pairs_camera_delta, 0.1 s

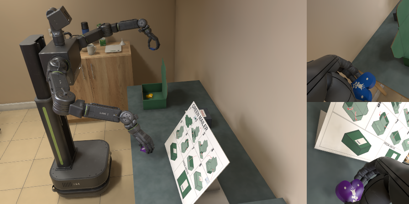R -38 238 1221, 3 85 53, 88 23 -41, 42, tips 13 13 105, 18 67 105, 3 68 105, -10 62 102, -23 63 92. L -2 -423 1855, -5 91 40, -95 -17 27, 43, tips 13 -11 105, 18 -66 105, 3 -68 105, -11 -60 102, -23 -62 92. Base. Camera 1662, -3 -85 -53

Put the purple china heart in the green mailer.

R: position x=-1 y=-3 z=-2 rotation rx=+0.0 ry=+0.0 rz=+0.0 grip=-15 thumb thumb_x=+1 thumb_y=+18 thumb_z=-3 index index_x=-1 index_y=-11 index_z=-2 middle middle_x=+1 middle_y=-7 middle_z=-1 ring ring_x=+0 ring_y=+0 ring_z=+0 little little_x=+0 little_y=+0 little_z=+0 | L: position x=+7 y=+47 z=-48 rotation rx=-1.2 ry=-11.0 rz=-0.8 grip=-15 thumb thumb_x=+1 thumb_y=-18 thumb_z=-3 index index_x=-1 index_y=+11 index_z=-1 middle middle_x=+0 middle_y=+7 middle_z=-1 little little_x=+0 little_y=+0 little_z=+0 | base forward=+0 left=+0 turn_left=+0.0
